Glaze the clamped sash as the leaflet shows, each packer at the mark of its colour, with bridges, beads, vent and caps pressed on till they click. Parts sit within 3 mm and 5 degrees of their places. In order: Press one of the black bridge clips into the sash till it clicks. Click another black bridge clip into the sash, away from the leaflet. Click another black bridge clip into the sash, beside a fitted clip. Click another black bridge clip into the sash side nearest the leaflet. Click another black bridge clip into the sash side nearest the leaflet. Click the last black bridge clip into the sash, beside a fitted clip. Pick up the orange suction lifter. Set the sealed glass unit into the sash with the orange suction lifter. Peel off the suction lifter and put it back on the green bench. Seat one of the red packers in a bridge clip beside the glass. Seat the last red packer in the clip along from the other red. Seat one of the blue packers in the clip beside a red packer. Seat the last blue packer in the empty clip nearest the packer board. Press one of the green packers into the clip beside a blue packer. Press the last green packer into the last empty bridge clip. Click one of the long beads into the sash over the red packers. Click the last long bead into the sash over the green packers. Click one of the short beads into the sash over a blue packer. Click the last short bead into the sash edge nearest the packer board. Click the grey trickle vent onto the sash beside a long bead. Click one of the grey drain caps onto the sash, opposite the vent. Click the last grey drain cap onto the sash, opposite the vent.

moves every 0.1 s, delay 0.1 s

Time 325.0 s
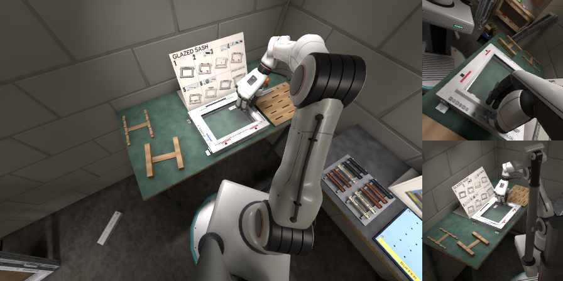C562 R551661389513599508414515451015t521549675i533586677m509586677r486558582l469559574e554553310

Rm500503500
Rt500498500m500501500
Rt500497500i500501500m500502500
Rt500493500i500503500m500504500r500500504l500499502
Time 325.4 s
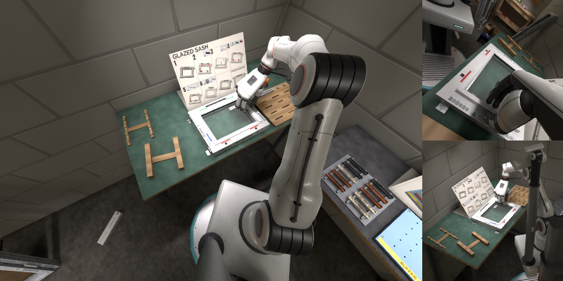C562 R551661389513599508414515451019t521548675i533588677m509589677r486558582l469559574e554553309

Rt500491501i500504500r500500505l502496505
Rt500494501r500499504l501498504
R501497499m500501500r500500503
R501486499499500502500i500501501r500500503l500500502
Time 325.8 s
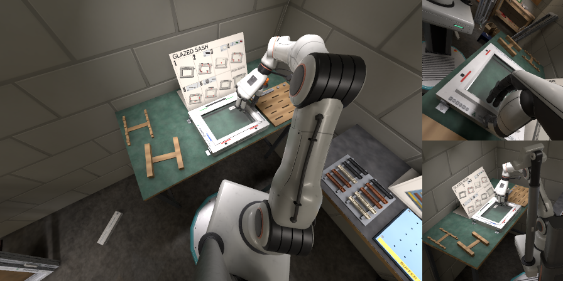C562 R551661389513599507414515451031t521540676i533592677m509592677r486557587l469556578e554553309

R501477499497500504500r500500503l500500502
R501483499498500503500r500500503l500500502
R501494499r500500503l500500502
Rr500500503l501500502
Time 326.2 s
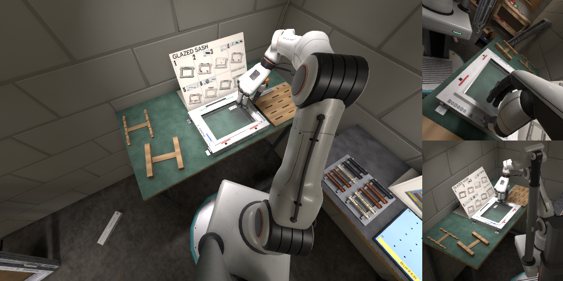C562 R551655389509599505414511451032t521539676i533593678m509593677r486557591l469556581e555553309

Rr500500503l501500502
Rl501500502
hold
Rl500499502
R500499498
hold
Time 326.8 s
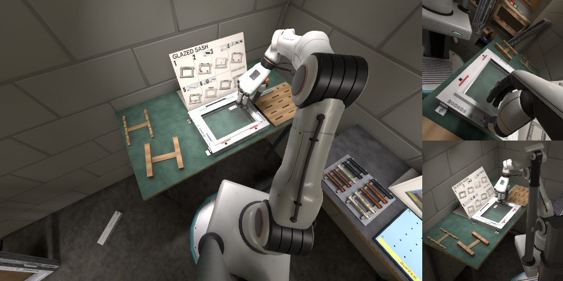C562 R551655389510599505414511451032t521539676i533593678m509593677r486557594l470555584e555553309

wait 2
Rt500499501i500503501
Rt500487503i499517503m499491495
Rt500469503i496533503m499471466
Rt500456500i492544499m500469441
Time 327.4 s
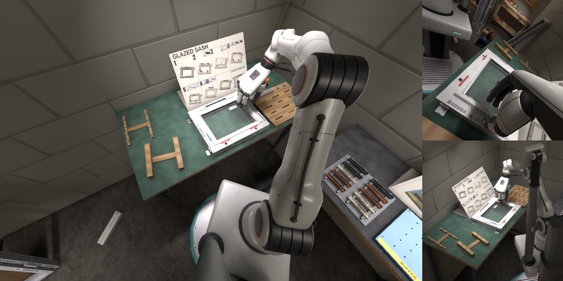C562 R551655389510599505414511451042t521532678i533604681m508587674r486557594l470555585e555553309

Rt501464498i493538495m502482445
Rt501474495i492521494m501499466
Ri495508497m500501486
Rm500501493
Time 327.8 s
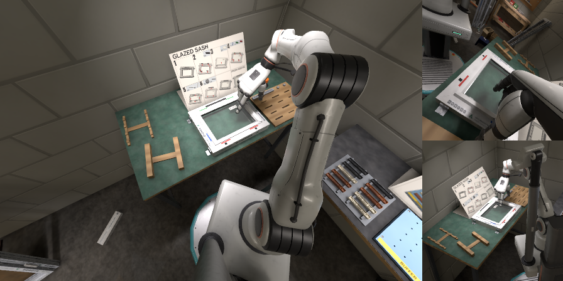C562 R551655389509599505414511451094t522488676i523644678m509562610r486557594l470555585e555553309

hold
Rt500503501i500499500
Rt500512502i500493502
Rt500517502i500490502
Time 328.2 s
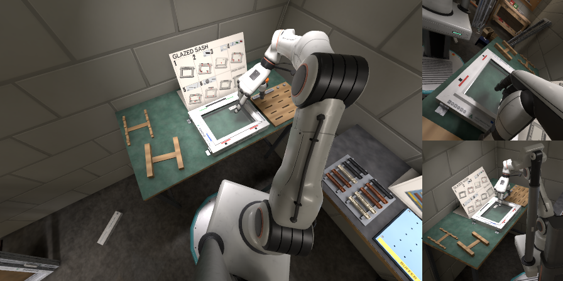C562 R551655389510599505414511451097t522486675i522646677m509562606r486557594l470555585e555553309

Rt500514501i500486501
Rt500510500i500488500
Rt500510499i500490499
Rt500511500i500490500
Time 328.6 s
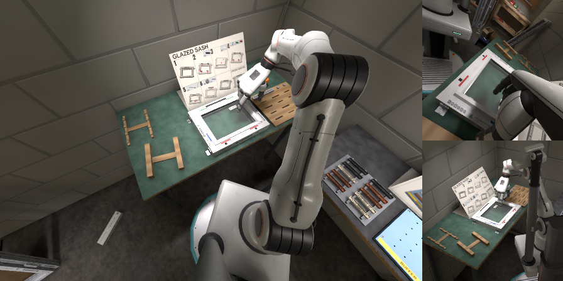C562 R551655389510599505414511451071t522504677i522630678m509562606r486557594l470555585e555553309

Rt500511500i500488500
Rt500511499i500487500
Rt500509496i500489495
Rt500508493i500488486
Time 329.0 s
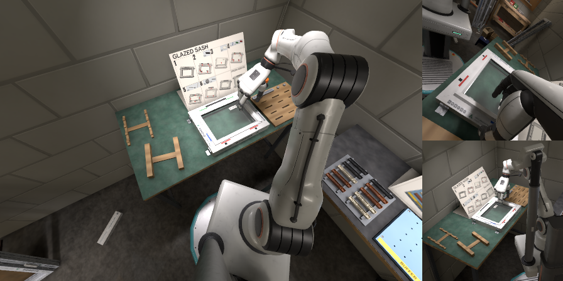C562 R551655389510599505414511451049t522518676i522615678m509562606r486557594l470555585e555553309

Rt500509486i502488479
Rt501507485i502490484
Rt500503492i502492492
Rt501505492i500497499
